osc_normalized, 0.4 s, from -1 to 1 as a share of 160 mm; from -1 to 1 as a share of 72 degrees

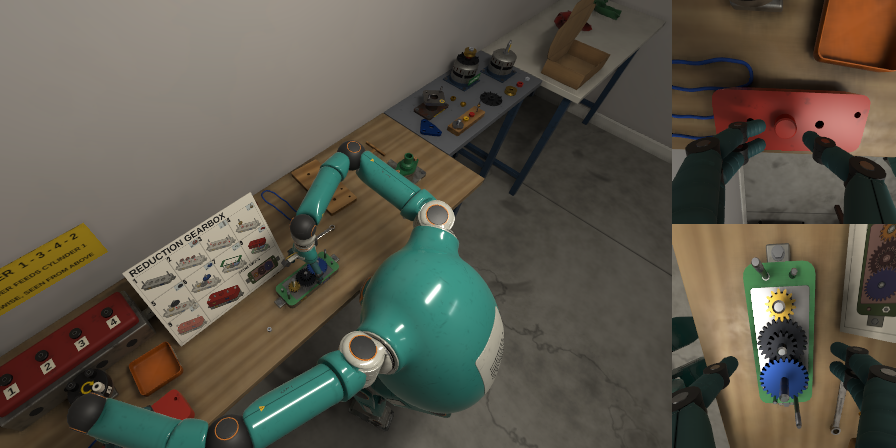R 386 6 79, -1 0 -100, 96 -28 0, 101, tips 0 -60 145, 12 58 146, -12 59 146. L 502 620 91, -1 -1 -100, -29 -96 1, 40, tips 0 29 145, 12 -28 147, -12 -28 146. Base. Camera 10 514 1195, 28 -52 -81, -87 -50 2

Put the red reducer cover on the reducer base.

[0.000, 0.000, 0.000, 0.000, 0.000, 0.000, -0.61, 0.000, 0.000, 0.000, 0.000, 0.000, 0.000, 0.000, 0.000, 0.000, -0.008, -0.007, -0.046, 0.006, 0.004, 0.006, 0.36, 0.000, 0.000, 0.000, 0.000, 0.000, 0.000, 0.000, 0.000, 0.000, 0.000, 0.000, 0.000]
